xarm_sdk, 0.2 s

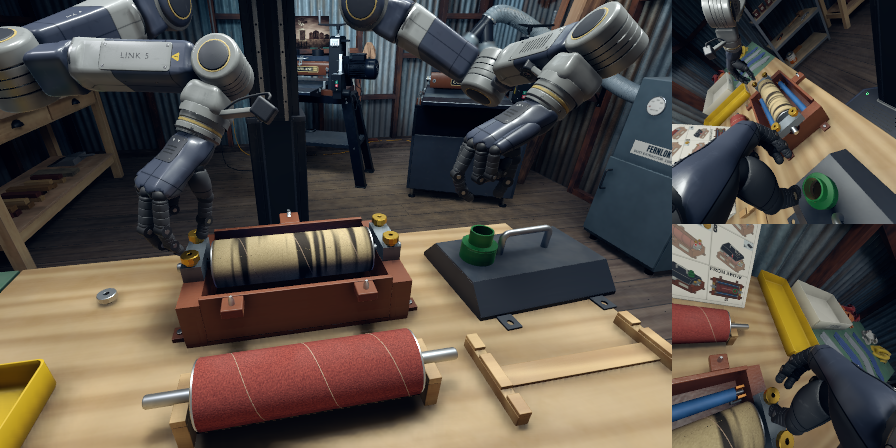R 480 -142 144, -1 -1 -100, 70 -71 0, 28, tips 15 25 124, 24 68 126, 6 68 126, -10 40 66, -21 39 59. L 472 302 177, 0 0 -100, 9 100 0, 36, tips 15 -18 125, 24 -69 126, 6 -69 125, -10 -40 66, -22 -39 60. Base. Camera 931 -14 397, -86 16 -48, 18 98 0
right.set_servo_cartesian([480.2, -141.9, 143.9, 179.9, 0.5, 44.6])
right.set_gripper_position(248)
right.move_thumb(15.2, 25.2, 124.4)
right.move_index(23.7, 68.4, 125.6)
right.move_middle(5.8, 68.2, 125.5)
right.move_ring(-9.8, 40.2, 66.1)
right.move_little(-21.4, 38.9, 59.4)
left.set_servo_cartesian([471.5, 302.0, 177.1, 180.0, 0.0, 174.6])
left.set_gripper_position(317)
left.move_thumb(14.8, -18.5, 124.6)
left.move_index(23.6, -69.3, 125.5)
left.move_middle(6.0, -69.4, 125.3)
left.move_ring(-10.2, -40.0, 66.4)
left.move_little(-21.5, -39.0, 59.8)
base.move(0.0, 0.0, 0.0)

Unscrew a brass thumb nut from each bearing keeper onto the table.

right.set_servo_cartesian([480.2, -141.7, 143.7, 179.9, 0.5, 44.6])
right.set_gripper_position(247)
right.move_thumb(15.0, 24.8, 124.8)
right.move_index(24.2, 68.7, 126.1)
right.move_middle(5.8, 68.4, 125.6)
right.move_ring(-9.8, 40.2, 66.3)
right.move_little(-21.0, 38.9, 59.3)
left.set_servo_cartesian([473.2, 275.2, 176.1, 180.0, -0.1, 153.9])
left.set_gripper_position(284)
left.move_thumb(14.9, -21.2, 124.6)
left.move_index(23.6, -65.7, 125.0)
left.move_middle(6.0, -66.5, 124.8)
left.move_ring(-10.2, -40.0, 65.4)
left.move_little(-21.4, -39.0, 58.7)
base.move(-0.1, 0.1, 0.0)
